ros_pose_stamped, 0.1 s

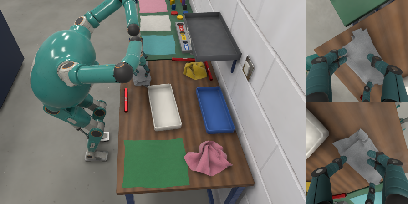R 443 -64 59, 8 5 -100, -85 52 -4, 49, tips 0 -34 145, 12 32 147, -12 32 146. L 432 69 60, 8 5 -100, 85 -52 4, 49, tips 0 34 146, 12 -33 147, -12 -33 147. Base. Camera 460 -1210 1045, 3 68 -74, 100 -6 -1
right_pose: {position: {x: 0.4432, y: -0.0639, z: 0.0585}, orientation: {x: -0.490, y: 0.871, z: 0.001, w: 0.045}}
right_gripper: {position: 0.0491}
right_thumb: {thumb_x: 0.0000, thumb_y: -0.0337, thumb_z: 0.1455}
right_index: {index_x: 0.0115, index_y: 0.0325, index_z: 0.1466}
right_middle: {middle_x: -0.0115, middle_y: 0.0324, middle_z: 0.1464}
left_pose: {position: {x: 0.4317, y: 0.0686, z: 0.0602}, orientation: {x: -0.870, y: -0.491, z: -0.049, w: 0.003}}
left_gripper: {position: 0.0495}
left_thumb: {thumb_x: 0.0000, thumb_y: 0.0338, thumb_z: 0.1459}
left_index: {index_x: 0.0115, index_y: -0.0327, index_z: 0.1467}
left_middle: {middle_x: -0.0115, middle_y: -0.0327, middle_z: 0.1471}
base: {forward: 0.0000, left: 0.0000, turn_left: 0.000}

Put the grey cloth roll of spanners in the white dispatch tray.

right_pose: {position: {x: 0.4509, y: -0.0616, z: 0.0599}, orientation: {x: -0.554, y: 0.832, z: 0.000, w: 0.034}}
right_gripper: {position: 0.0557}
right_thumb: {thumb_x: 0.0000, thumb_y: -0.0373, thumb_z: 0.1455}
right_index: {index_x: 0.0115, index_y: 0.0359, index_z: 0.1466}
right_middle: {middle_x: -0.0115, middle_y: 0.0351, middle_z: 0.1465}
left_pose: {position: {x: 0.4394, y: 0.0673, z: 0.0614}, orientation: {x: -0.831, y: -0.554, z: -0.038, w: 0.003}}
left_gripper: {position: 0.0555}
left_thumb: {thumb_x: 0.0000, thumb_y: 0.0371, thumb_z: 0.1459}
left_index: {index_x: 0.0115, index_y: -0.0357, index_z: 0.1467}
left_middle: {middle_x: -0.0115, middle_y: -0.0362, middle_z: 0.1471}
